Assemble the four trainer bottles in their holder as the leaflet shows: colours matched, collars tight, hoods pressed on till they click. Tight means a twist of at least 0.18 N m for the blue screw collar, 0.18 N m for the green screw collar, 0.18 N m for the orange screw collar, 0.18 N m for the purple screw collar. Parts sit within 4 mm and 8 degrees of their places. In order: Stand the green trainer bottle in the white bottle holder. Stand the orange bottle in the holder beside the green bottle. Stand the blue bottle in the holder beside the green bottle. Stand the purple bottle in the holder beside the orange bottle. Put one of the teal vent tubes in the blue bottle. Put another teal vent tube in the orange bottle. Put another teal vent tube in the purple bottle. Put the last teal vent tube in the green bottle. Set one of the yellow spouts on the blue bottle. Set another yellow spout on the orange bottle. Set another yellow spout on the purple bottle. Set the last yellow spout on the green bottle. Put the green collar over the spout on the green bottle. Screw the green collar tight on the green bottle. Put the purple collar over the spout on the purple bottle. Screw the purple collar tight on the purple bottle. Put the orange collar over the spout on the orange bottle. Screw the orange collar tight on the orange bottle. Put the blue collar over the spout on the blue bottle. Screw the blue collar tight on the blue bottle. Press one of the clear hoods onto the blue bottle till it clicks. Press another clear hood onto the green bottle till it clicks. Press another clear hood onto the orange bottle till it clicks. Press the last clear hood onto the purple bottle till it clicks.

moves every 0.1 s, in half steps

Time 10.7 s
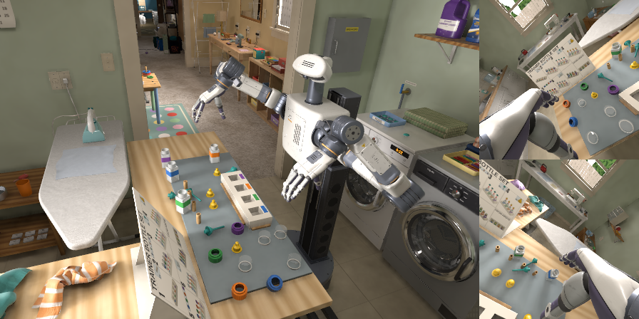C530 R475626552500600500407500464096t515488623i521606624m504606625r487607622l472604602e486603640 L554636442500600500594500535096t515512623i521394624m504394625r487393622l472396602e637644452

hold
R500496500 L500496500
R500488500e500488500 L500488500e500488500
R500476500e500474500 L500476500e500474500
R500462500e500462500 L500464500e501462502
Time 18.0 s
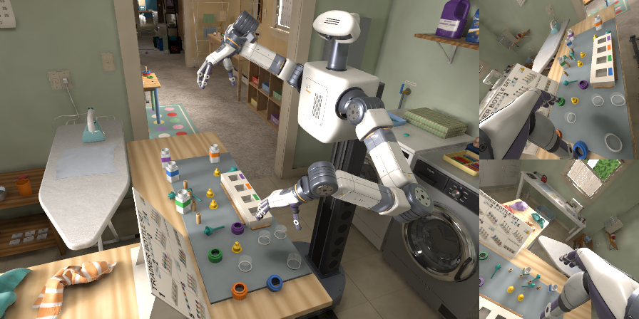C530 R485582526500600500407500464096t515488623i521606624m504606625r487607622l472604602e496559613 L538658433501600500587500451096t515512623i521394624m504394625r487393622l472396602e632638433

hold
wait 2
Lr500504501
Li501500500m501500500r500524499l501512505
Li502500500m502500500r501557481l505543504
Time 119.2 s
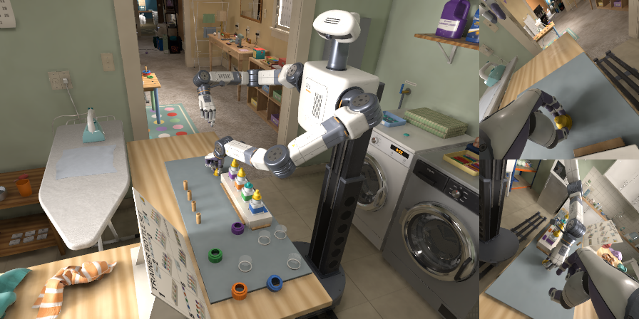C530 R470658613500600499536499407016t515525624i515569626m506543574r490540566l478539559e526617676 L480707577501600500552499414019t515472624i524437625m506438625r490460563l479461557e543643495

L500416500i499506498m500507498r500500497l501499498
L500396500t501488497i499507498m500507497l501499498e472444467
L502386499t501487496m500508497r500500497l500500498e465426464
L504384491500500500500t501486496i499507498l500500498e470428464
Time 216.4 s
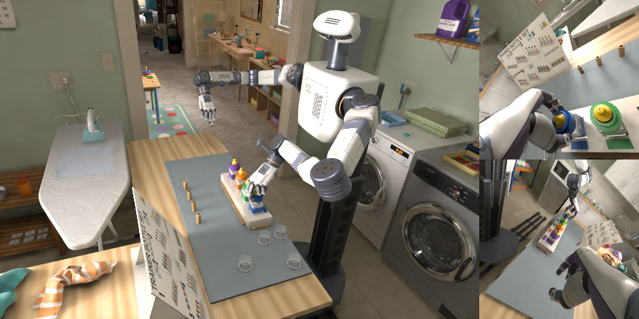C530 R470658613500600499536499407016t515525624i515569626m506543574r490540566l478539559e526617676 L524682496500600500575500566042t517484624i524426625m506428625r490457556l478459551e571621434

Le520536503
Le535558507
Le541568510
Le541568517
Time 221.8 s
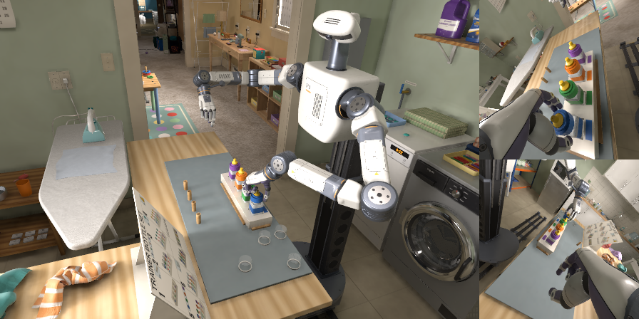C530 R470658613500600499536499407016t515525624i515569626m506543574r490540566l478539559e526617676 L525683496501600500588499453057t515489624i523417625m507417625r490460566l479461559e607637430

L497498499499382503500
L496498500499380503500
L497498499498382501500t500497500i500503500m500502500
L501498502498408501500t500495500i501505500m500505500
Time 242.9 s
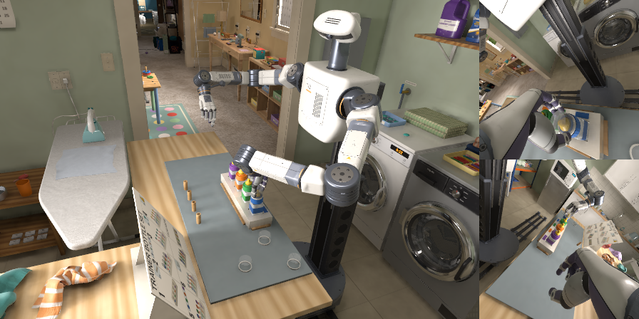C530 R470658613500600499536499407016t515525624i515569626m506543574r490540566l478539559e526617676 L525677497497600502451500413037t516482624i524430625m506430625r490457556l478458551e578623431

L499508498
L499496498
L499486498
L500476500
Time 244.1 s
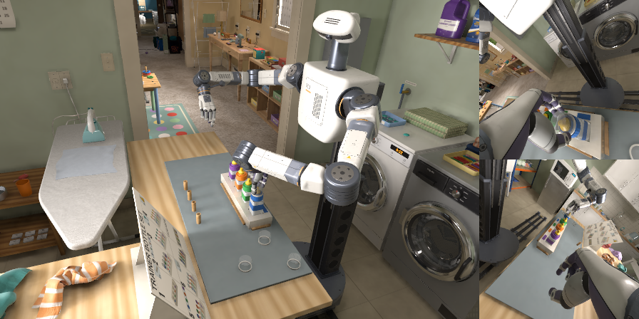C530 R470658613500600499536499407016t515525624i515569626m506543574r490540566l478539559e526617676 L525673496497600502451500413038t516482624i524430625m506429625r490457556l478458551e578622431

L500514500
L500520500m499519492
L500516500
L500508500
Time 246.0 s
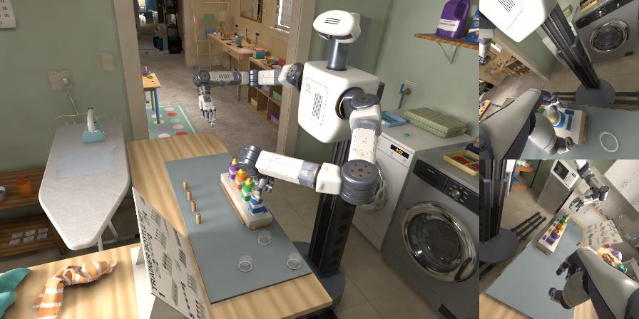C530 R470658613500600499536499407016t515525624i515569626m506543574r490540566l478539559e526617676 L529670477499600501451500413060t515491624i524416625m506416626r490460563l479461557e588617425

L517560421r500500502l500500502
L514574441r500500501
L507584469497500499500
L502586487
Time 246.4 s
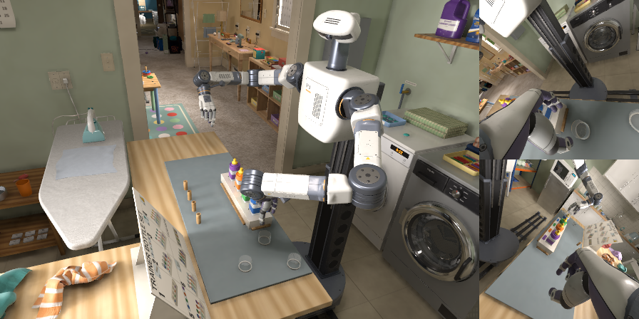C530 R470658613500600499536499407016t515525624i515569626m506543574r490540566l478539559e526617676 L532684465500600501451501413059t515491624i524416625m506416626r490460566l479461559e592620425

L500580500
L500568500
L500542500500500500500
hold
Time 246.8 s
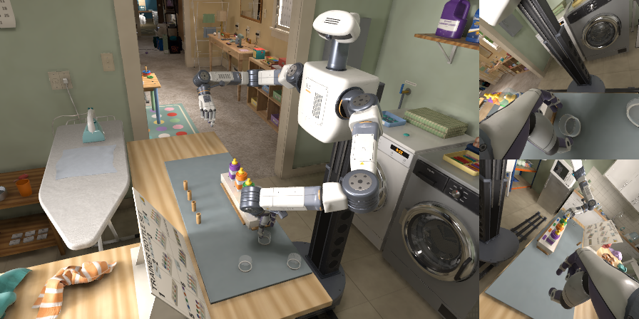C530 R470658613500600499536499407016t515525624i515569626m506543574r490540566l478539559e526617676 L532697465501600500451500413059t515491624i524416625m506416626r490460566l479461559e591626427

hold
hold
L500516500e498500501
L500534500t500495500i500505500m500505500e496506505
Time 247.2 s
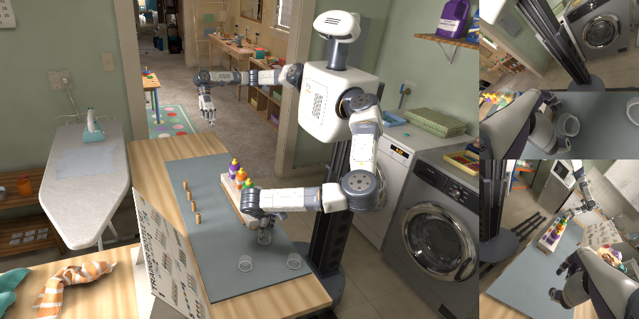C530 R470658613500600499536499407016t515525624i515569626m506543574r490540566l478539559e526617676 L532699465501600500451500413059t515491624i524416625m506416626r490460566l479461559e591626427

L500540500499498503500
L500534500t500495500i500505500m500505500
L500520500t499496500i500505500m500505500
Lt499496500i500505500m500505500
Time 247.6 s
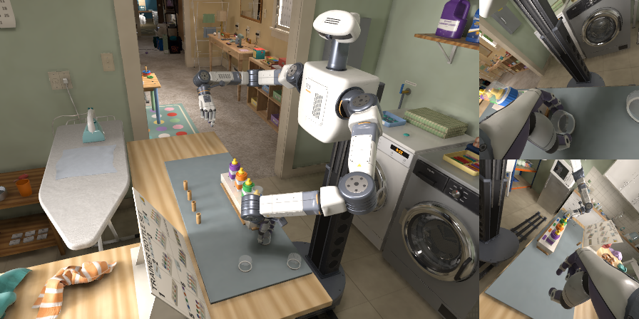C530 R470658613500600499536499407016t515525624i515569626m506543574r490540566l478539559e526617676 L532705465499600500452499412046t515484624i524423625m506423626r490460566l479461559e590628429

Lt500496500i500505500m500505500
Lt500496500i500505500m500505500
Lt500501500i500502500m500506500
Lt501493499i499503499m500503499
Lt502477496i499509498m500509497r500500498l500500498
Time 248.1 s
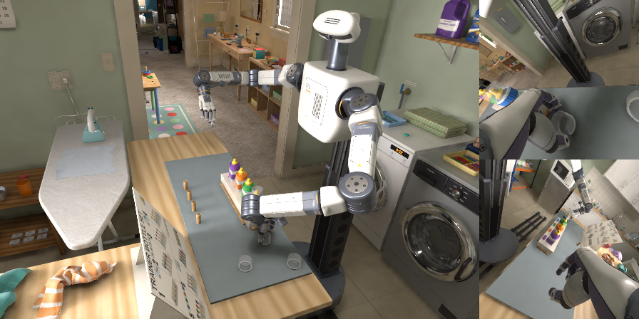C530 R470658613500600499536499407016t515525624i515569626m506543574r490540566l478539559e526617676 L532705465499600500452499412041t515483624i524427625m506428626r490460566l479461559e590628429

L500484500t502471493i499512497m500510496r500500497
L500456500m500511496l501500497
L500426500t502472492i498515496m500514495r500500497
L500406500m500515495r500500497l501499498
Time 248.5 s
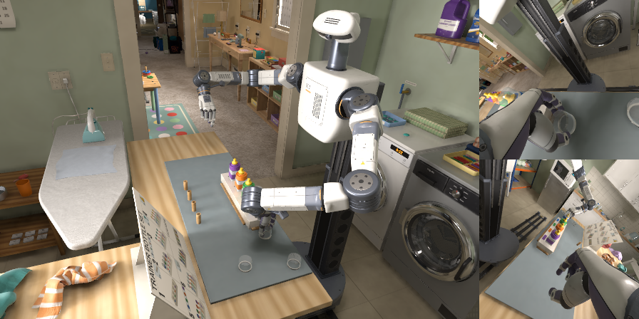C530 R470658613500600499536499407016t515525624i515569626m506543574r490540566l478539559e526617676 L532695464499600500452499412038t515481624i524428625m506428625r490460562l479460556e592625427

L498394501t502472492i498516496r500500497l500500498
L497390504t503468490i498517496m499517494r500500497l500500498e503456485
L495396516t503464488i497519495m499518493l500500498e494460489
L491406534t503463488i497520495m499519493r500499497l500499498e484468495
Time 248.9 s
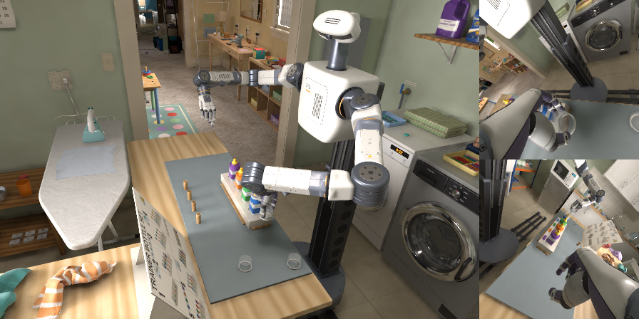C530 R470658613500600499536499407016t515525624i515569626m506543574r490540566l478539559e526617676 L531674467499600500452499412037t515480624i524428625m506428625r491460559l479460553e593617424

L481424559l500499498
L475448581501502497500t504463487l500499498
L471472596r499499499
L469488604
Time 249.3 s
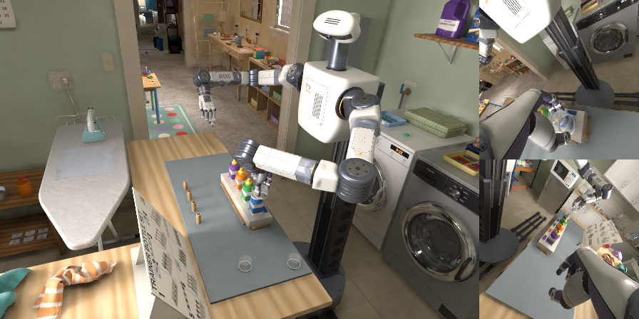C530 R470658613500600499536499407016t515525624i515569626m506543574r490540566l478539559e526618676 L527664483500600500451500413037t515480624i525428625m505428625r490459557l478459551e584616426

L470496602e435512532
L470498602r500498499l500499500e434508534
L470498603
L469500604
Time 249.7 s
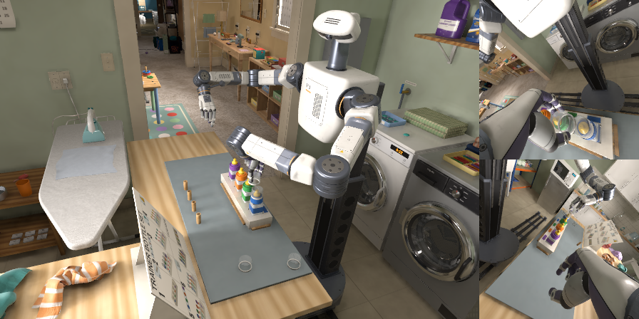C530 R470658612500600499536499407016t515525624i515569626m506543574r490540566l478539559e526617676 L521664504500600499451500413037t515480624i525428625m505428625r490457556l478458551e570618434

L473506591501500502500
L481522564
L490526537
L498516513
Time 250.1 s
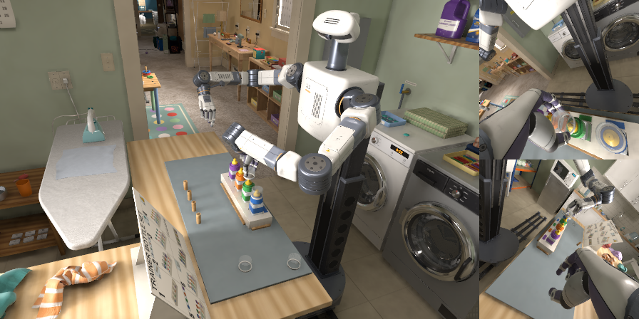C530 R470658613500600499536499407016t515525624i515569626m506543574r490540566l478539559e526617676 L517667516500600500451500413037t515480624i525428625m505428625r490457556l478458551e561622442

hold
hold
hold
hold
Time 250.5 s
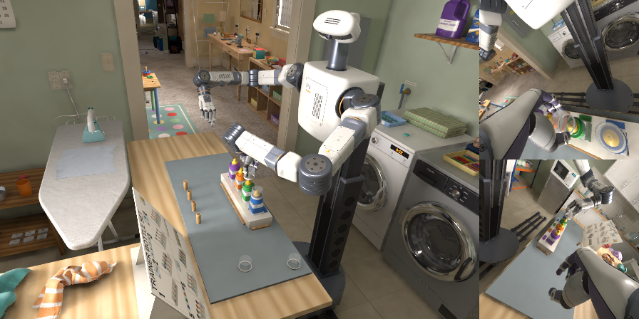C530 R470658613500600499536499407016t515525624i515569626m506543574r490540566l478539559e526617676 L517667516500600500451500413037t515480624i525428625m505428625r490457556l478458551e561622442

L498504501
L498510501497500499500
L499520503
L501528502499500498500
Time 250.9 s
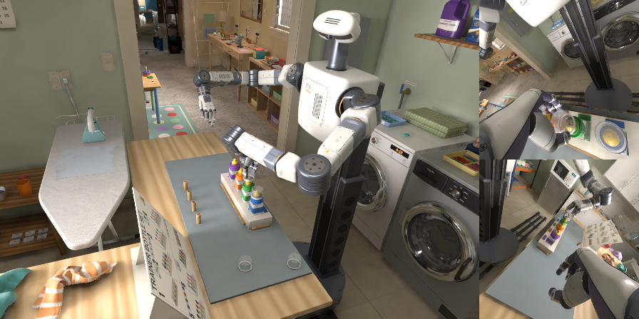C530 R470658613500600499536499407016t515525624i515569626m506543574r490540566l478539559e526617676 L517670516500600499451499413037t515480624i525428625m505428625r490457556l478458551e561623442

L500532500
L499530498e501506502
L500524500
L500518500
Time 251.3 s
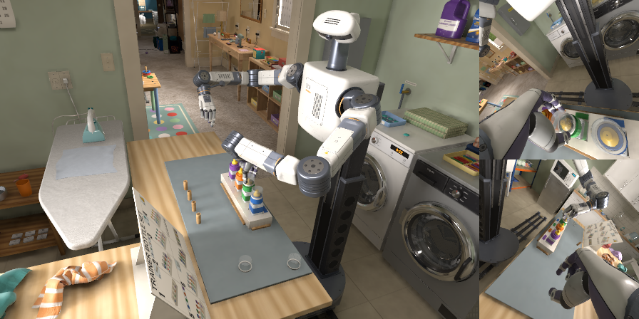C530 R470658613500600499536499407016t515525624i515569626m506543574r490540566l478539559e526618676 L517676516501600499451499413037t515480624i525428625m505428625r490457556l478458551e561624443

L500518500
L500518500
L500520500
L500526500
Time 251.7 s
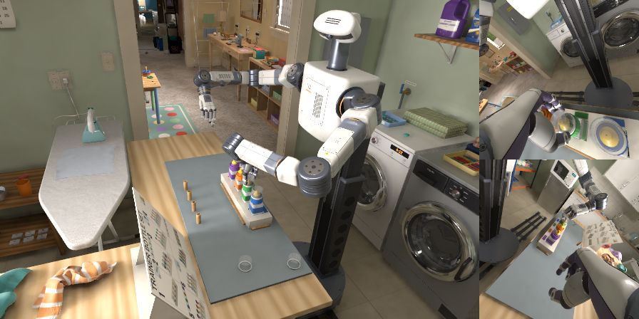C530 R470658613500600499536499407016t515525624i515569626m506543574r490540566l478539559e526617676 L517677516500600499451499413037t515481624i525429625m505429625r490457556l478458551e561625443

hold
hold
hold
L499510498
L499498498
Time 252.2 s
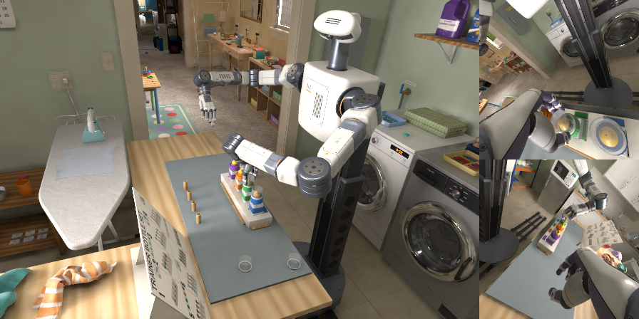C530 R470658613500600499536499407016t515525624i515569626m506543574r490540566l478539559e526618676 L517677516500600499451499413037t515481624i525429625m505429625r490457556l478458551e561626443

L500486500
L500478500
L500480500
L502488499
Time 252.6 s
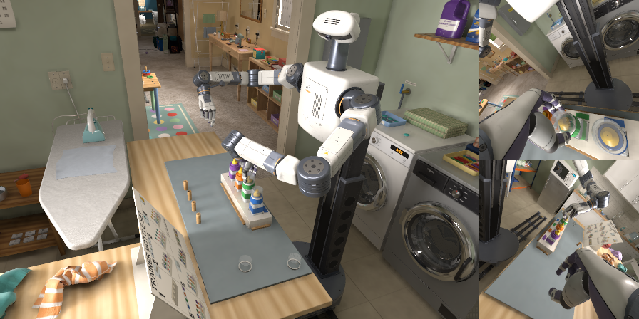C530 R470658613500600499536499407016t515525624i515569626m506543574r490540566l478539559e526618676 L517674516501600499452499413037t515481624i525429625m505429625r490457556l478458551e561625443

hold
hold
hold
hold
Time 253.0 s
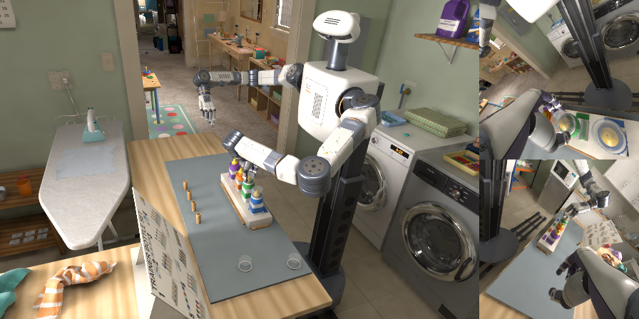C530 R470658613500600499536499407016t515525624i515569626m506543574r490540566l478539559e526618676 L517674516501600499451499413037t515481624i525429625m505429625r490457556l478458551e561624443

hold
L501510502
L500518500
L500518500
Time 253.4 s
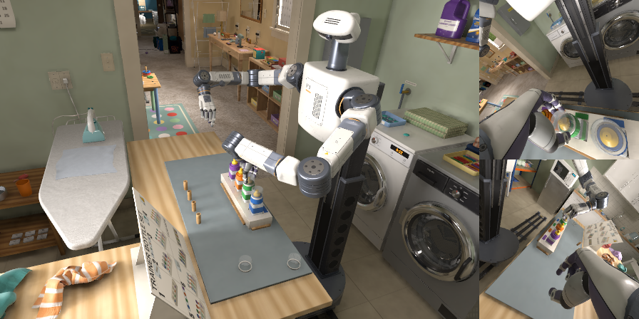C530 R470658613500600499536499407016t515525624i515569626m506543574r490540566l478539559e526618676 L517676516501600499451499413037t515481624i525429625m505429625r490457556l478458551e561625443

L498512501
hold
L500502500
hold
hold
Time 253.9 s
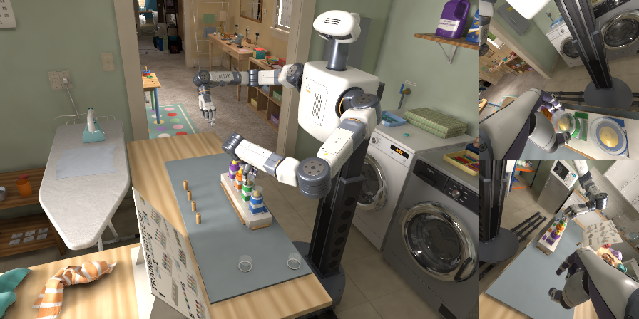C530 R470658613500600499536499407016t515525624i515569626m506543574r490540566l478539559e526618676 L517677516501600499451499413037t515481624i525429625m505429625r490457556l478458551e561626443

hold
L500500500t501480496i498510498m500510497
L500498500t500501500i500501500m500501500
Lt500502500i500498500m500498500
L500492500t500500499i500499500m500499500
L500470500t500501500i500497500m500497500
